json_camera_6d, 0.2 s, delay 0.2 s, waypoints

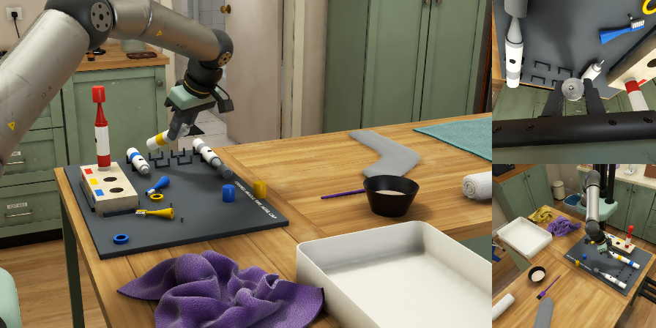R -148 -70 1385, -38 71 59, -63 27 -73, 26. Base. Camera 524, 0 -94 -34
{"arm": {"position": [-0.148, -0.070, 1.385], "rotation": [0.679, 0.647, -0.348, -0.629, 0.268, -0.730], "gripper": 0.026}, "base": [0.000, 0.000, 0.000]}

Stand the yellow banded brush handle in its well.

{"arm": {"position": [-0.156, -0.076, 1.364], "rotation": [0.778, 0.531, -0.335, -0.537, 0.287, -0.793], "gripper": 0.000}, "base": [0.000, 0.000, 0.000]}
